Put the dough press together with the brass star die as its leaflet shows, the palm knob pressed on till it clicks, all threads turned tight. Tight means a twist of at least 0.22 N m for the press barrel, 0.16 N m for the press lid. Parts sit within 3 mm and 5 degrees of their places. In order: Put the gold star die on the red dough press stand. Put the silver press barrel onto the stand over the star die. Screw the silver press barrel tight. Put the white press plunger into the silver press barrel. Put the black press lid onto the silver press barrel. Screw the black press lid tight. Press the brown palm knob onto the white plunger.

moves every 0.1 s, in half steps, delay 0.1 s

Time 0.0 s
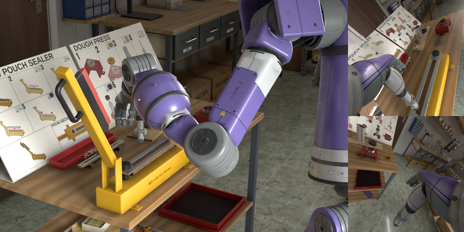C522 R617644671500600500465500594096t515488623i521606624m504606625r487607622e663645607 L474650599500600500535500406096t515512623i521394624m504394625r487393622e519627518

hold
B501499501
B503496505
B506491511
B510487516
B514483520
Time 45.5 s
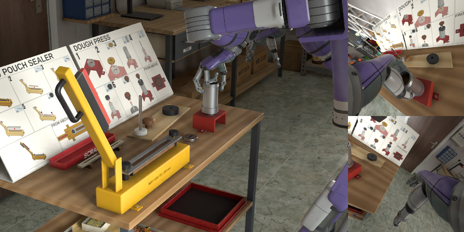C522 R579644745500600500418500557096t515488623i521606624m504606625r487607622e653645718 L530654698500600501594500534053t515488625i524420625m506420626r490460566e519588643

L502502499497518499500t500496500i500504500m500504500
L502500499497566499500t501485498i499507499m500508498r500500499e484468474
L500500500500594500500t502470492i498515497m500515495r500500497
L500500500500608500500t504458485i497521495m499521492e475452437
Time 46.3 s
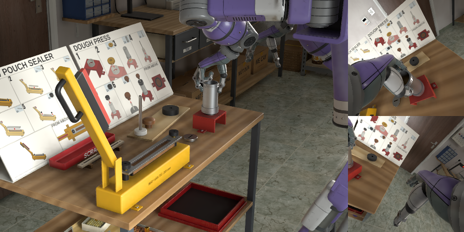C522 R579644745500600500418500557096t515488623i521606624m504606625r487607622e653645718 L531654698500600499587500451041t515481624i524425625m505425625r490459561e514573629

L500500500500612500500t500480495i499511498m500511497e498464428
L502500499499606498500t500485497i499508499m500508498r500499497
L502500499500600496500t500489498i499506499m500507498
L502500499500588496500t501491499i499505500m500506499e515406557
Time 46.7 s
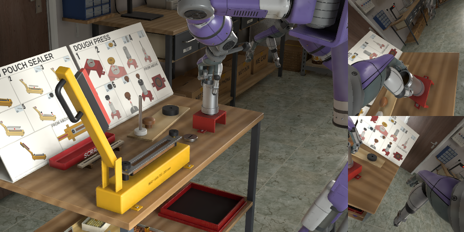C522 R579644745500600500418500557096t515488623i521606624m504606625r487607622e653645718 L530654698499600499524499403042t514482624i524425625m506424625r490459558e513565616

L499500498499554498500t502488498i499507499m500508498r500499499e514436555
L496498502501526502500t503481496i499511498m500512497e507472525
L496500500501516502500t503473493i498514497m500515496e502498504
L498498501500516500500t503471493i498515497m500515496r499499500e496514491
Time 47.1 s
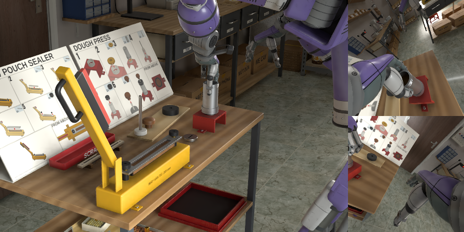C522 R579644745500600500418500557096t515488623i521606624m504606625r487607622e653645718 L530654698500600500479499402043t514483624i524425625m506425625r490458556e516552624

L501498502500518500500t501472493e493530479
L503498501500520500500t500474493i498514497m500513496
L500498500500518500500t500475495i498512498m500512497
L500498500500518500500t500479496i499510498m500510497r500500499
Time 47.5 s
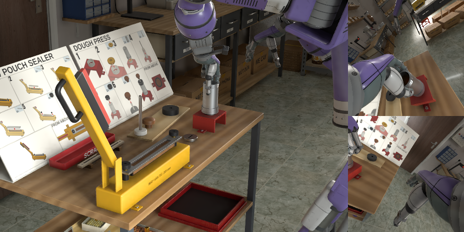C522 R579644745500600500418500557096t515488623i521606624m504606625r487607622e653645718 L530654698499600500467500406042t515483624i524426625m506426625r489457556e514558620

L500498500500518500500t500481496i499509498m501509497
L500500500500516500500t500484497i499508499m501508498
L500500500500516500500t500486498i499507499m501507498
L500498500500516500500t500484497m500508498
